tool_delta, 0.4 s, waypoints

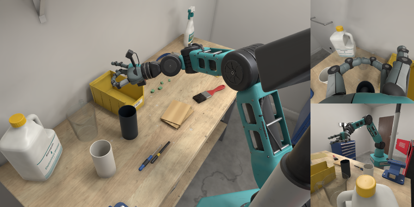R -160 500 656, -95 31 3, 2 -3 100, 0, tips 0 -8 107, 19 77 115, 0 3 109, -19 77 115. Camera 818, 0 69 73, 100 0 0

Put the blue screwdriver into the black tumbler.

R495511503499505504500t500502499i500500500m500497498r500500500
